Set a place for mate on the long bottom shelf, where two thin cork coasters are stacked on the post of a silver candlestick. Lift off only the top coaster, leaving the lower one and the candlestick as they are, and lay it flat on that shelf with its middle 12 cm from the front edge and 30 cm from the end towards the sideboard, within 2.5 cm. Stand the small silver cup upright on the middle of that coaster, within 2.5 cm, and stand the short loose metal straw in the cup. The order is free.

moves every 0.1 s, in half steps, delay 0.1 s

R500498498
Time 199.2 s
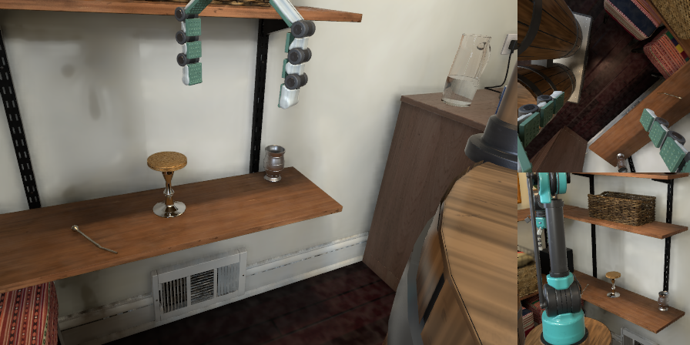C527 R493526348500600500415500553116

R498504506502498500500
R495510518504494500500
R488524535510486501500
R480538555516478501500
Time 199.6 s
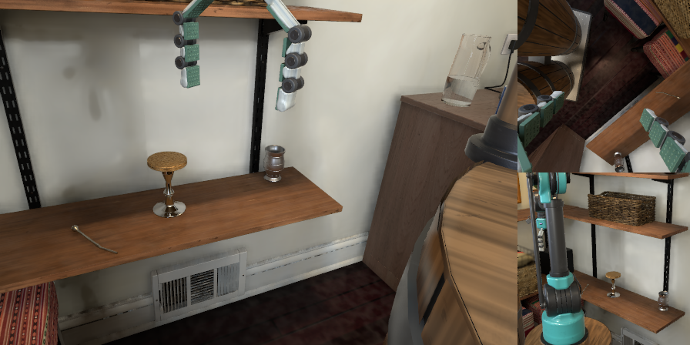C527 R492528351500600502414499550116

R473548570520474501500
R471552578522472502500
R471554578522472502500
R471554578522470502500
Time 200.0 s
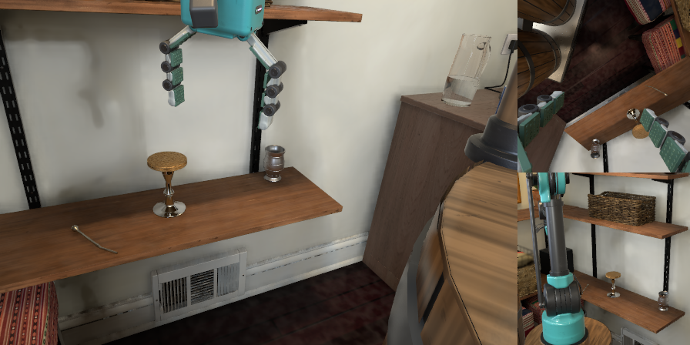C527 R486539366497599516406492532116

R468554580522470502500
R468554580524470502500
R468554580524470502500
R470554580524470502500
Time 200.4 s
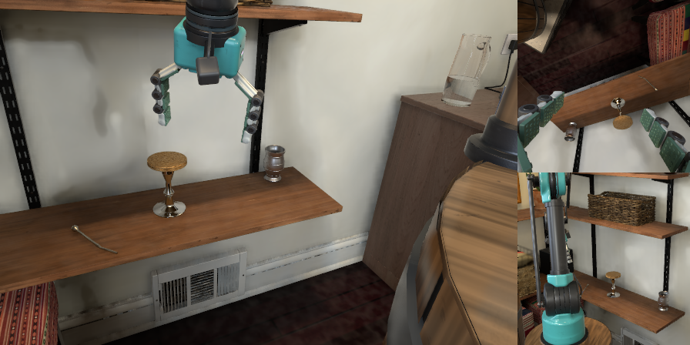C527 R479551383491595530401488509116

R471554578522472502500
R469552578522472502500
R469552578524470504500
R468554580524470504500
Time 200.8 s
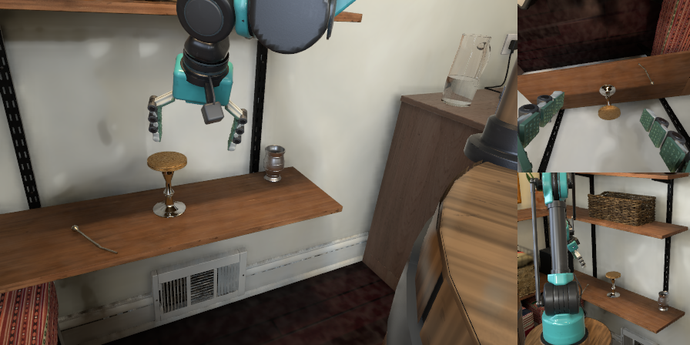C527 R472563401483589542402488485116

R469554578522470502500
R468554580522470502500
R469552578522470502500
R471552578522470502500
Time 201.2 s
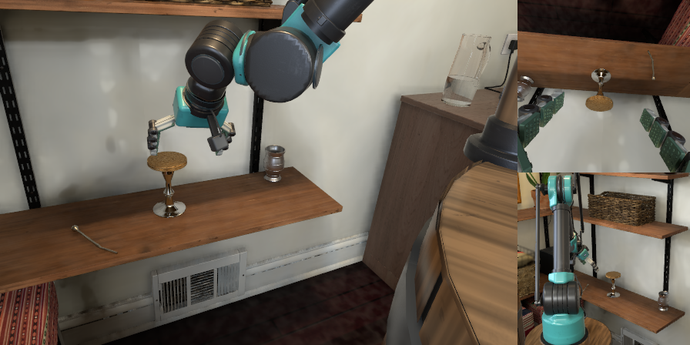C527 R465576418471581550408491462116

R471550576522472502500
R471548572520474501500
R476540556516478501500
R485526539512484501500
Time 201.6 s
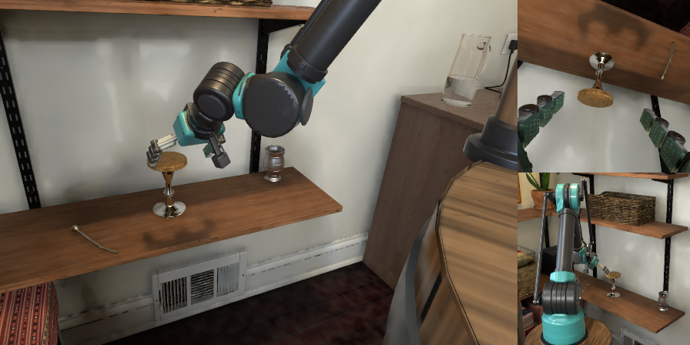C527 R459587434460573555418498443116

R493512520508492501500
R498502506
hold
hold
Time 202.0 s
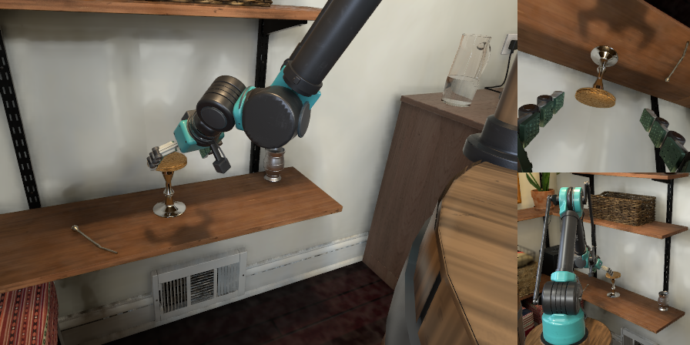C527 R457590438457571556421500439116

hold
hold
hold
R500494498
hold
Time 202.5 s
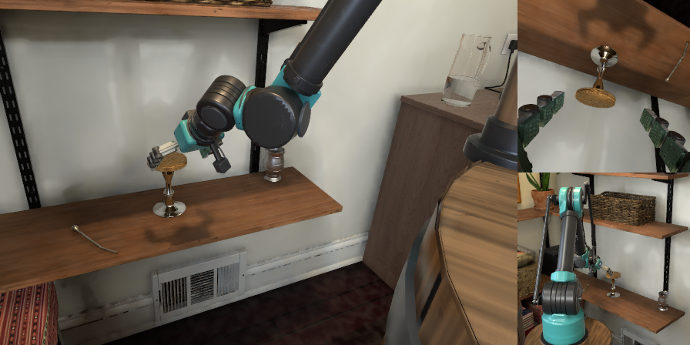C527 R457590438457571556421500439116

hold
R500498500
R495502512
R488506525
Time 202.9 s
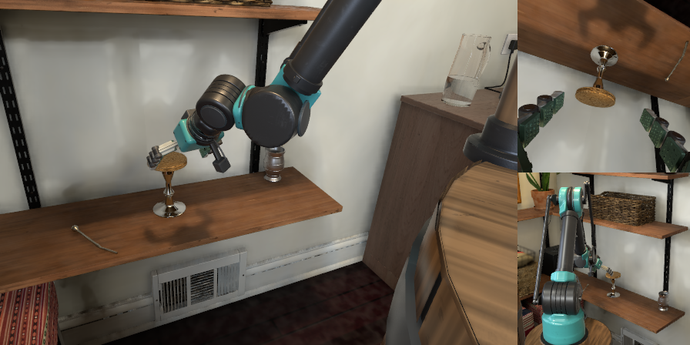C527 R457590438457571556421500439116

R477512541
R470516554
R468518560
R470516558500500502500
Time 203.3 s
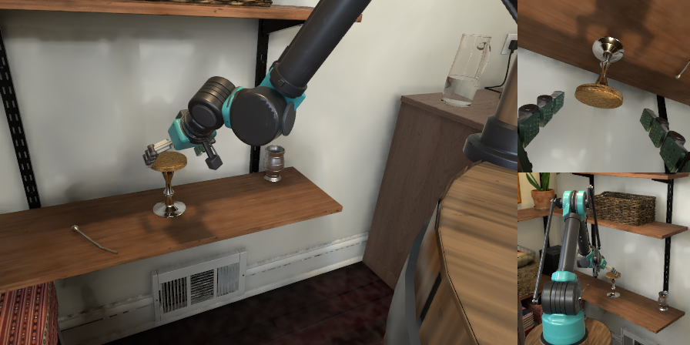C527 R452593448457571556421500439116

R477512547
R484508533
R491502515
hold
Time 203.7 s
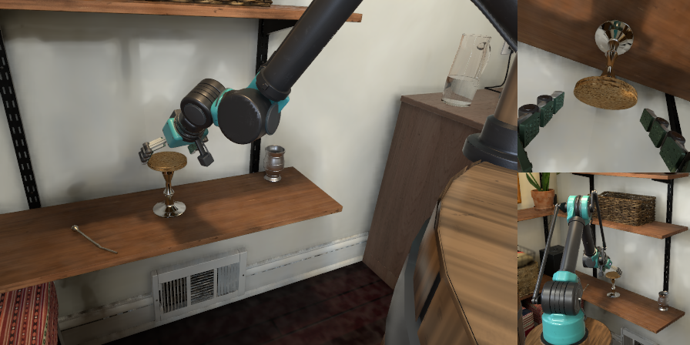C527 R447596457457571556421500439116

hold
hold
R500500502500500500477
R498502502
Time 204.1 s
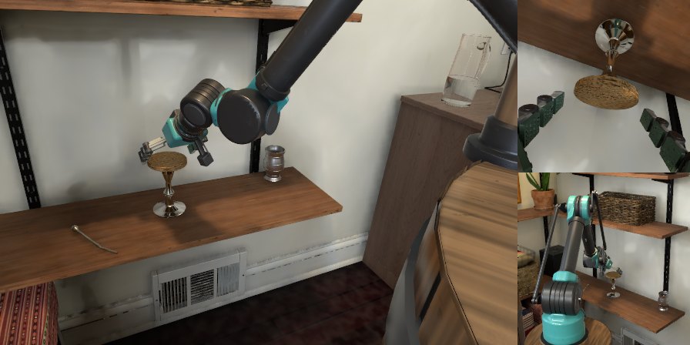C527 R447596457456571556421500439116

hold
R500498500
hold
hold
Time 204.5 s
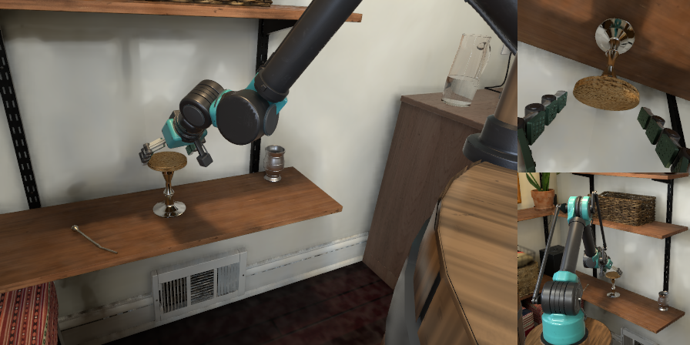C527 R446597458457571556421500439105

hold
hold
R502484498
R506470500
R512464501
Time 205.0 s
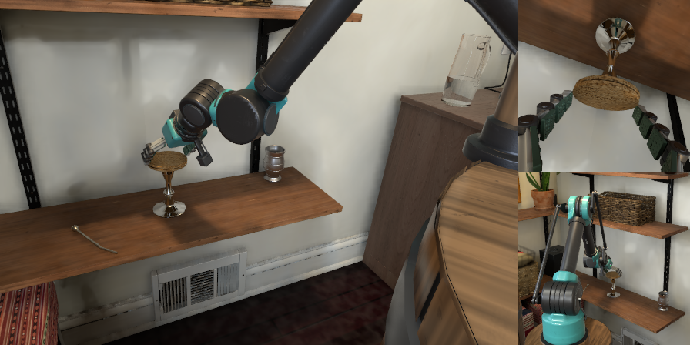C527 R446596458457571556421500439097

R514468503
R510480501
hold
hold
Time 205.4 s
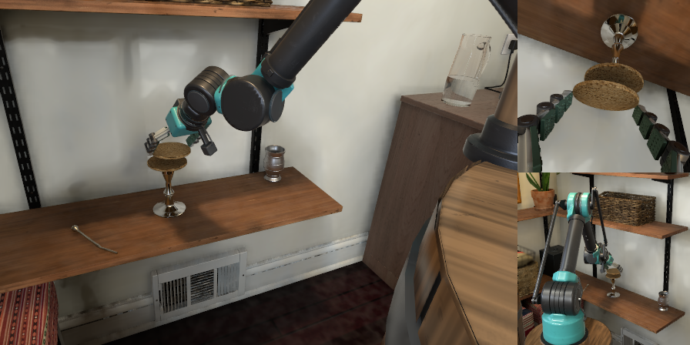C527 R449590459457571556421500439097

hold
R516494499500502500500
R534492498500506500500
R560492496500514500500
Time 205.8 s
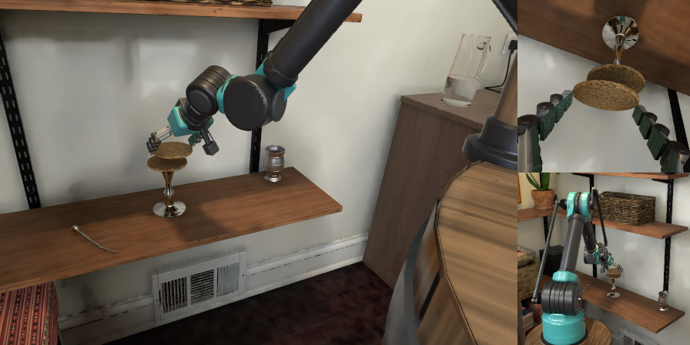C527 R451590459457571556420500440097

R580494496500520500500
R594502499500524498500
R598512505500528498500
R592534510500530498500
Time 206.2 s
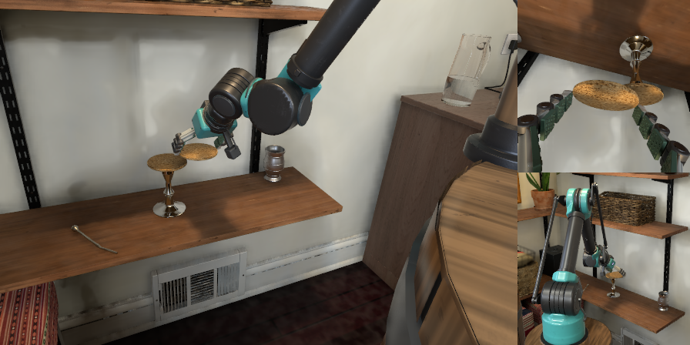C527 R468590458466571562412500452097

R579554516500530498500
R557572522500530498500
R536586527500528498500
R522594530500526498500
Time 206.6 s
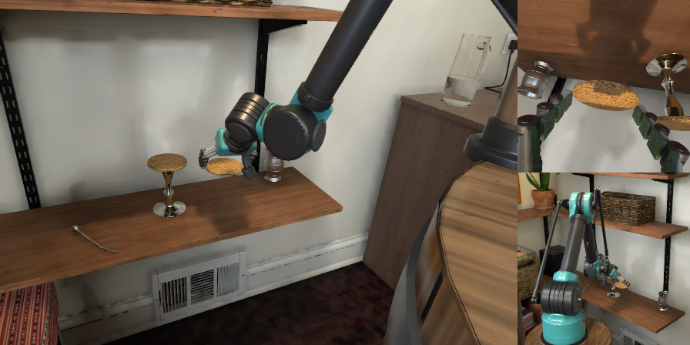C527 R483603462480570568404500472097

R514592527500522500500
R511584521500518500500
R509572515498512500500
R504558506498506500500
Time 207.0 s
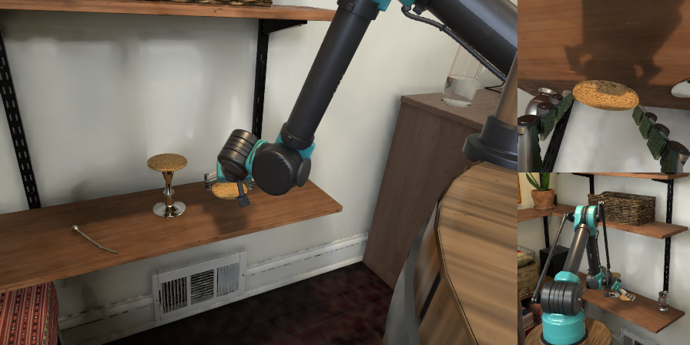C527 R486623468490570571401500486097

R502546500
R500532498
R500518500
R500506500
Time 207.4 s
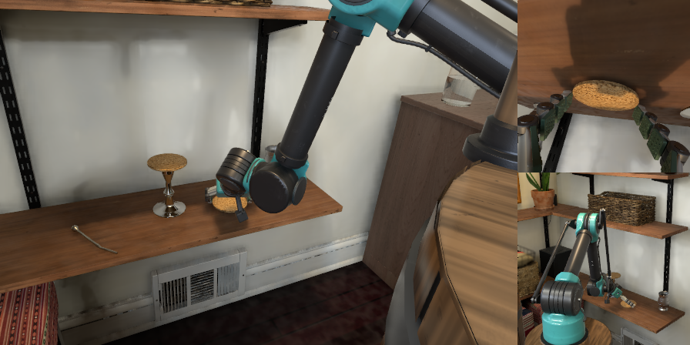C527 R486632468491571570401500488097

R500500498
hold
hold
R500500498500500500514
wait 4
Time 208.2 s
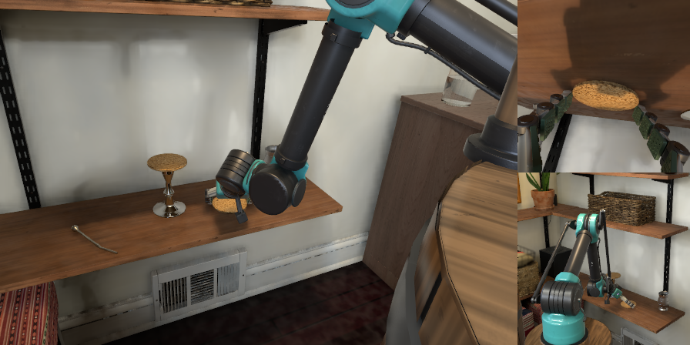C527 R486632468491570570401500488097

hold
hold
hold
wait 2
R502480500498498500500
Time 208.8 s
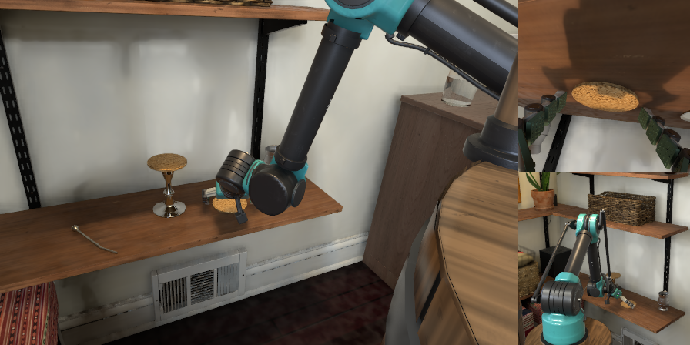C527 R486633468491571570401500488111

R504460502496492498483
R517436513492484497500
R532420526490478495500
R553420542488476495500
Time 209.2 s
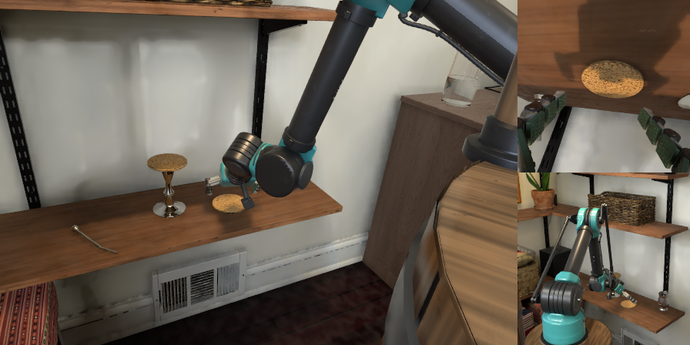C527 R488623470487574566402501480111

R565430553490476497500
R572440559490476497500
R574444561490474495500
R578452564490474495500
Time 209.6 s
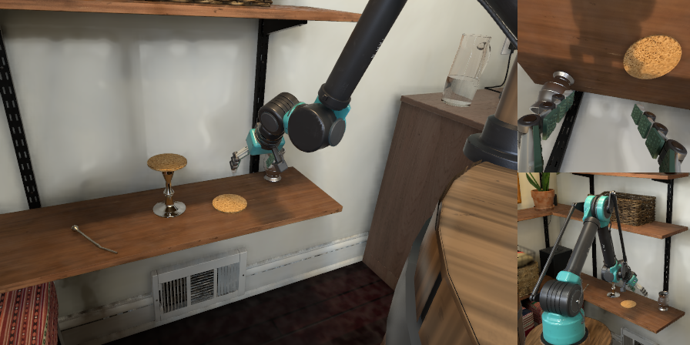C527 R502609482479580556408502462094

R580458566490476497500
R580464566490478497500
R576470561490478495500
R559480546492482495500
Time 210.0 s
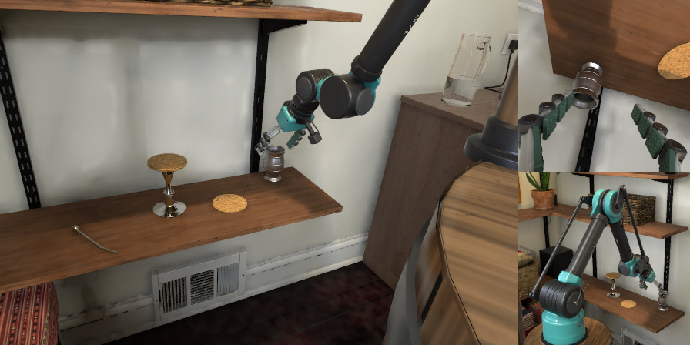C527 R519601496472585545416500446094

R538488529496488498500
R519494513
hold
hold
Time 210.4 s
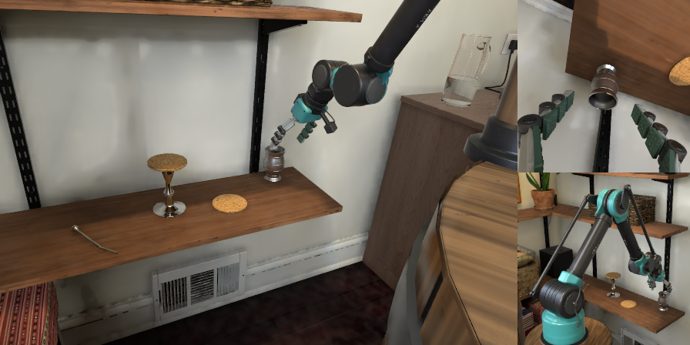C527 R526599501470587540420500440094

R500496498
R500498500
R496510504
R489528511
R481550521
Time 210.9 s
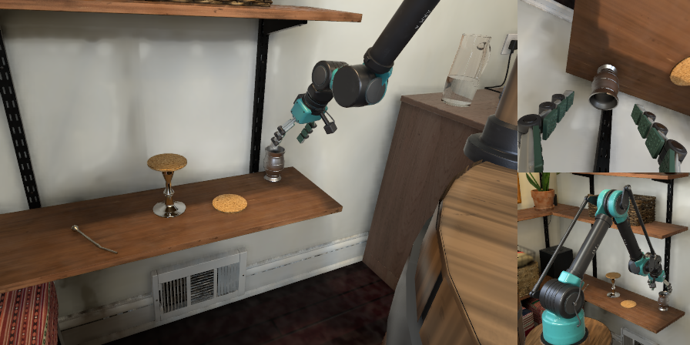C527 R526600502470586540420500440094

R474566526
R474568528
R478560527500500500463
R485542519
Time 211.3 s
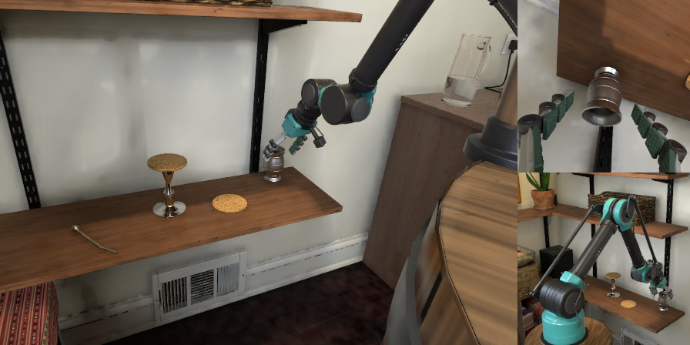C527 R521614508470586540420500440094

R491526511
R496510504
hold
hold
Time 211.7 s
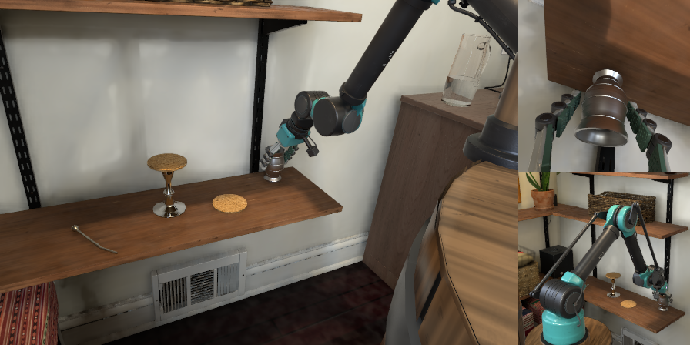C527 R518621511470586540420500440068

hold
hold
hold
R500480498500500500504
R498462496
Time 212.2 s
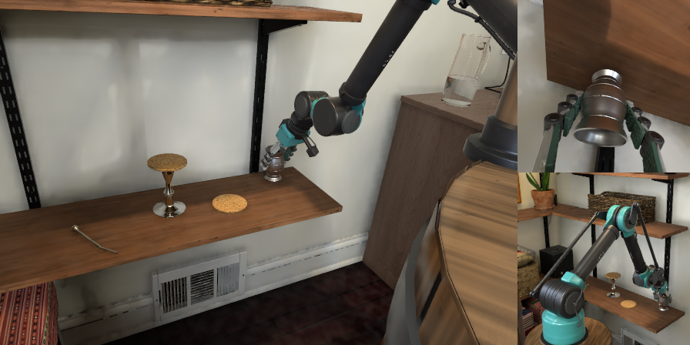C527 R518621511470587540420500440064

R485452479500498500500
R471452458500496500500
R452466435500492500500
R442486418500490500500
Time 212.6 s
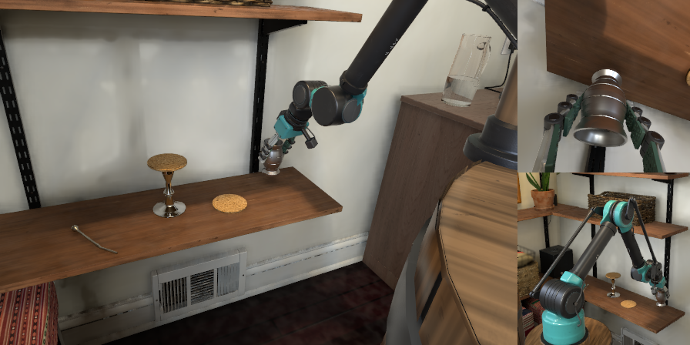C527 R515613507470587539421500439064

R436496411502490500500
R436496411500490502500
R436496411498490502500
R438498412500490500500
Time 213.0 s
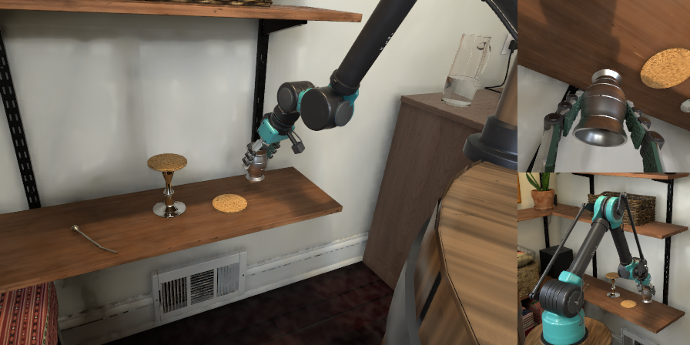C527 R502611489467586538425500433064

R438502413500490500500
R443506420500490500500
R464516447498492500500
R486524477
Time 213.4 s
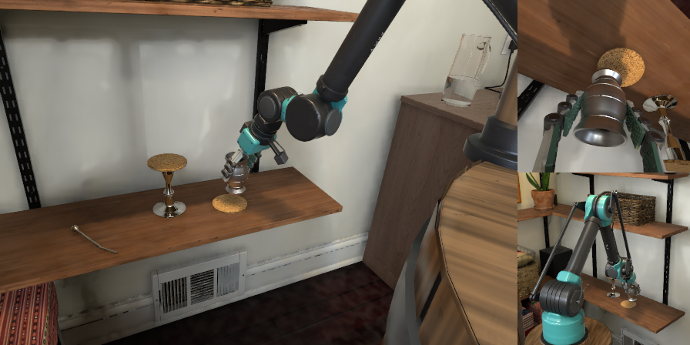C527 R488612471464586535430501428064

R498518496
hold
hold
R500496498
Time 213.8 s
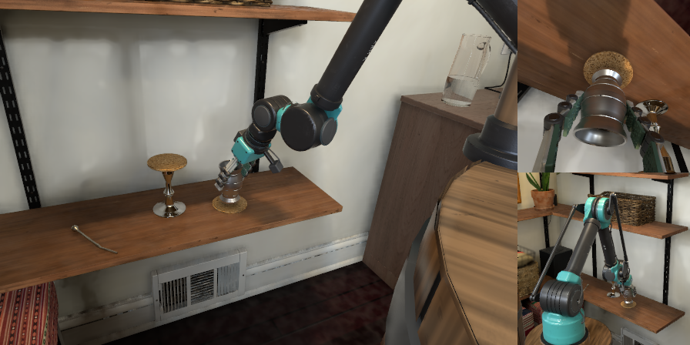C527 R486616468464587534432500427064

R500498498
R500504498
R502508500
R502510500
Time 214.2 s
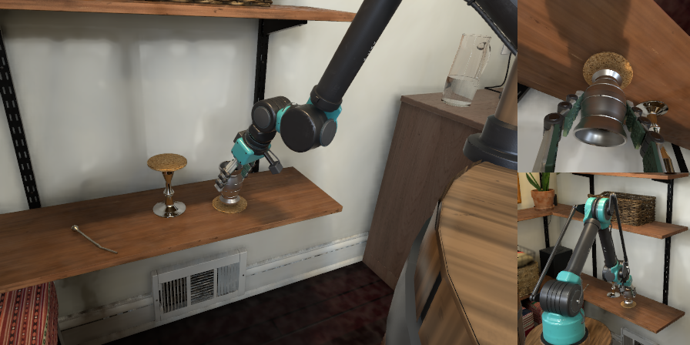C527 R486617468464587534432500427064

R502510498500500500528
R500506498
hold
hold
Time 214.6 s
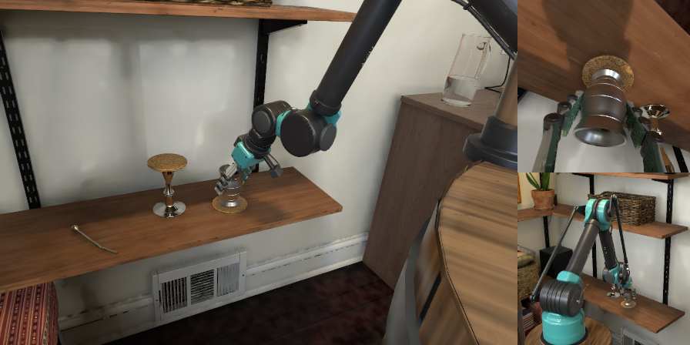C527 R486620468464587534432500427067

hold
hold
hold
hold
R507482492
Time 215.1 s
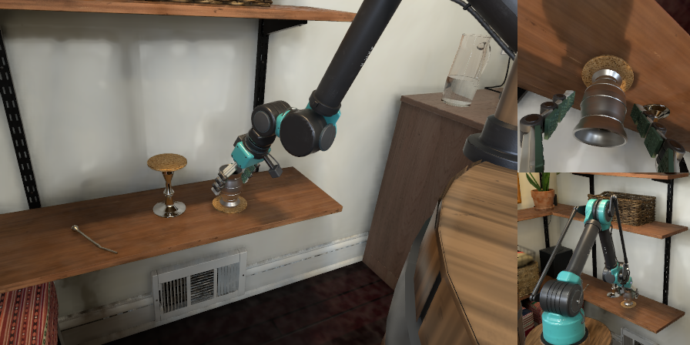C527 R486620468464587534432500427092

R515464485
R526438476
R532418468500500500460
R525406462500498500460
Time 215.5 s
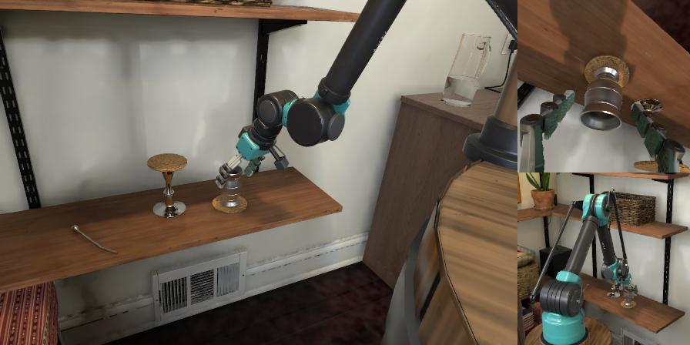C527 R490610464464587534432500427092

R505410456500496498460
R466448447496492494500
R430488441495488492500
R410514440495486492465
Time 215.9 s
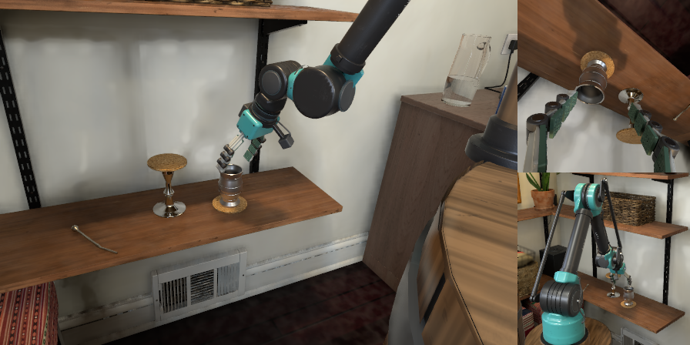C527 R487596454465589531435501424079

R410520438495486492500
R412524438495486492500
R414526438493486491500
R414526438493486491500
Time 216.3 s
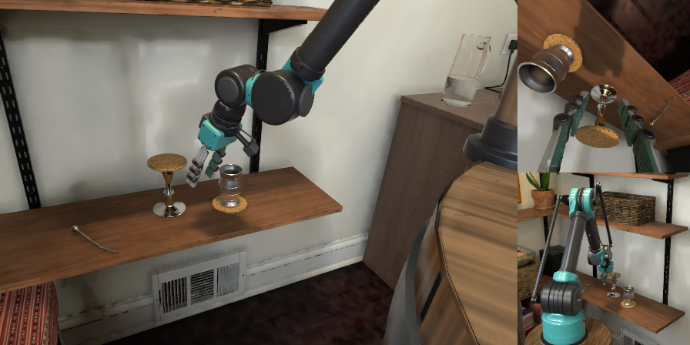C527 R468602441469592524443502418050

R414526440495486492500
R414526440495488492500
R414526438495488492500
R412526438494486494500
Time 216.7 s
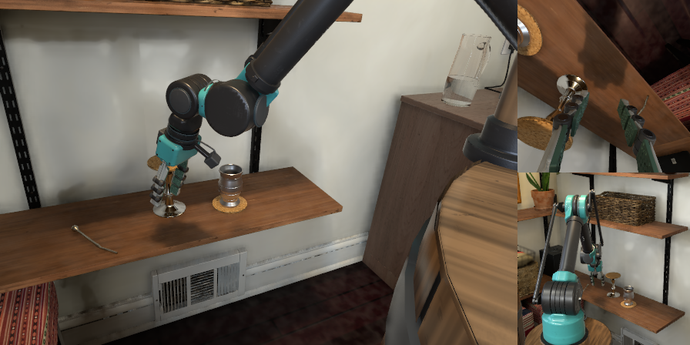C527 R449608428474595517451502413050

R414526440492486493500
R416524442493488491500
R422522444494488494500
R441518456496490496500
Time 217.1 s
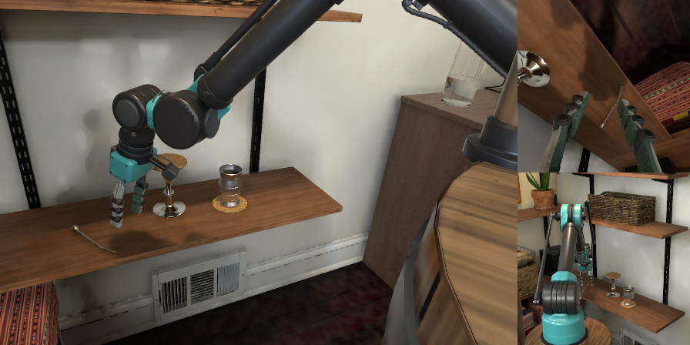C527 R430614416479597510460501409050

R462510471496494498500
R483504487
hold
R500496500
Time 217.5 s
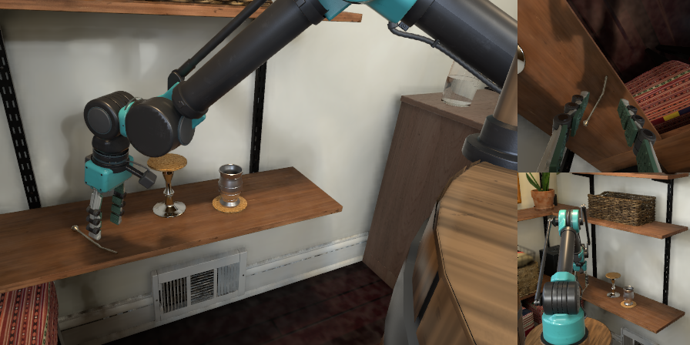C527 R423617411481598507463500407050

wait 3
R502498500
hold
R502498500
hold
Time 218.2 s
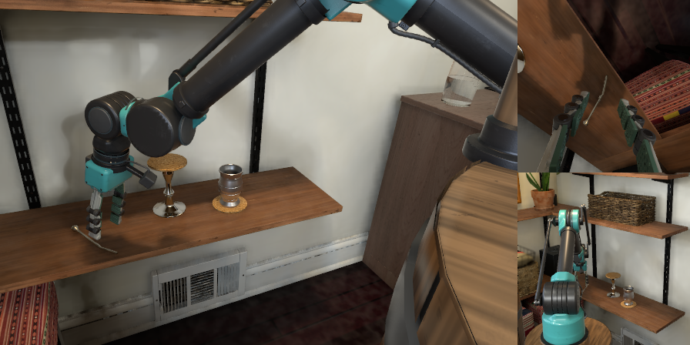C527 R423616411480598507463500407050

hold
hold
R498508500500500500469
R496520502
R494536504
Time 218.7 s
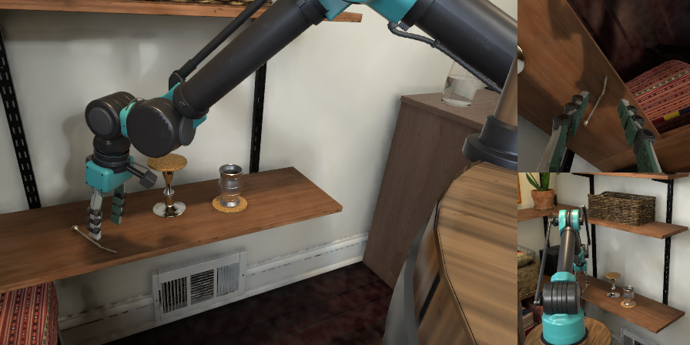C527 R423617411480598507463500407050

R492546503
R492546501
R494538502
R496524502
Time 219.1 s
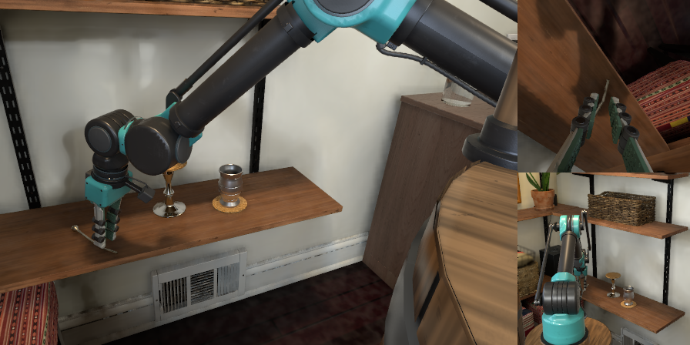C527 R421627412480598507463499407019

R498514502
hold
R500500498
R500500498502500500481
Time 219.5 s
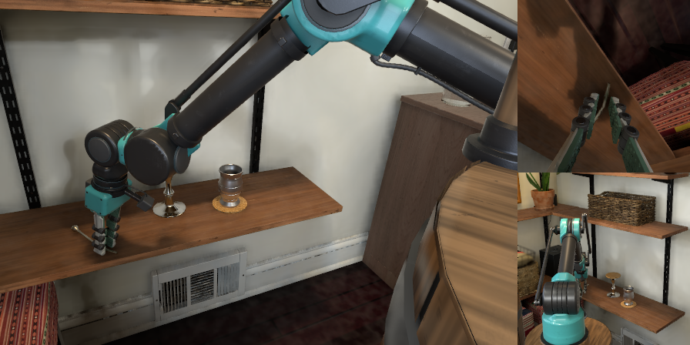C527 R421631412480598507463500407019

hold
hold
hold
hold
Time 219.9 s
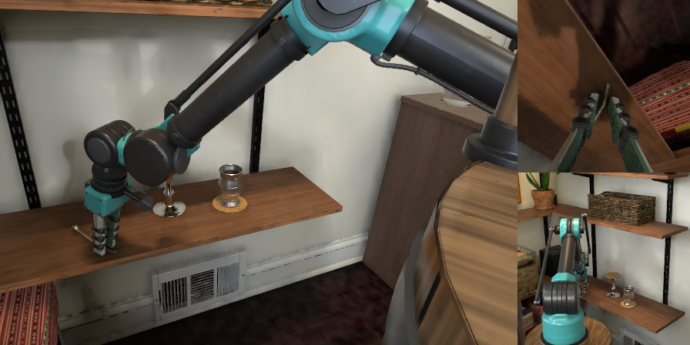C527 R421631412480598508463500407018

hold
hold
hold
hold
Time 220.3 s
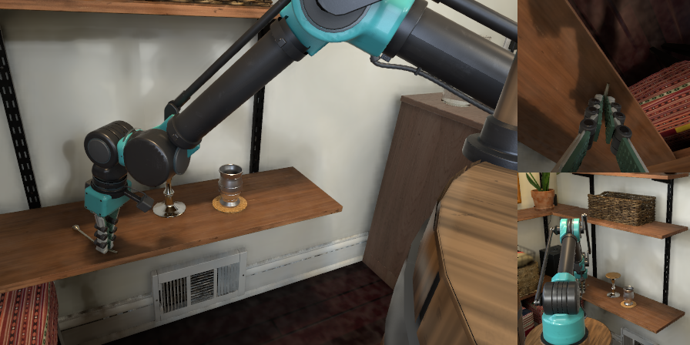C527 R421631412480598508463500407004

hold
R500484500500494494500
R502466500501490488500
R502444498503484482500
R502432498506480478500
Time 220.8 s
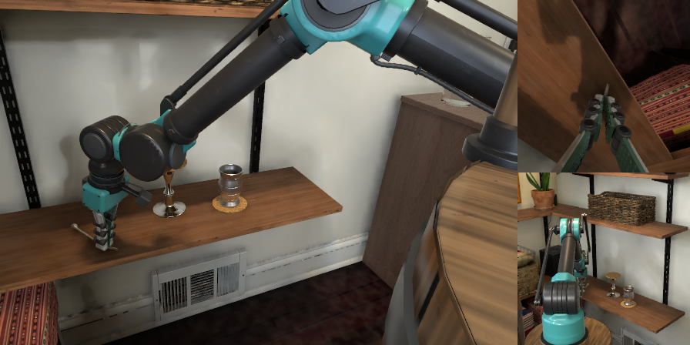C527 R421628412484598508467502406004

R502440498505482482500
R502458500503488488500
R500476500502494494500
hold
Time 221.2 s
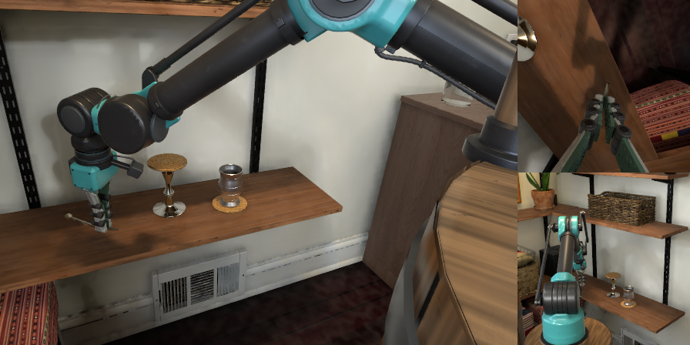C527 R421616412496600509479508403004

hold
R502498498500500500500
R504496498
R514490503500496496500
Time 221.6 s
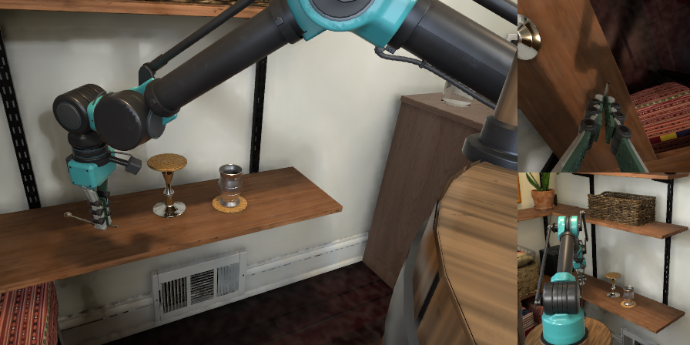C527 R421616412497599510480509402004

R527480510503492490500
R549468517503486480500
R569456523504480474500
R578450527506478470500
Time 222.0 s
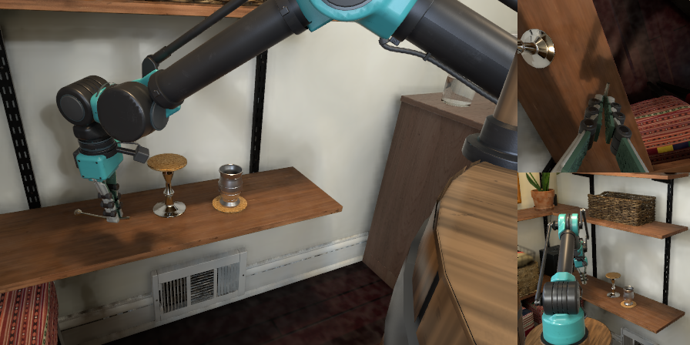C527 R429611415506599511489512401004

R582448530506478468500
R582448530506478468500
R582448530506476468500
R582446530508476468500
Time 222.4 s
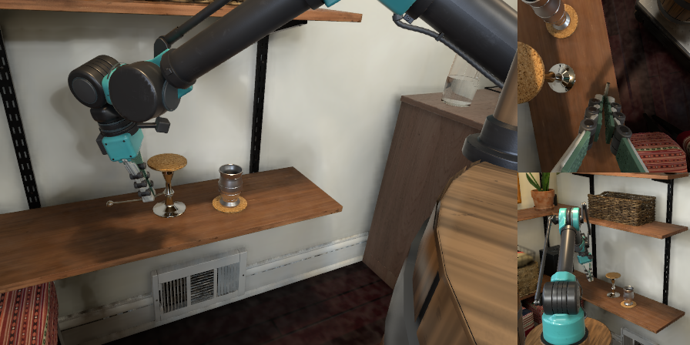C527 R446600421525595518509516402004

R582446530508476466500
R582448530506478466500
R580448532506478468500
R576450533506478468500
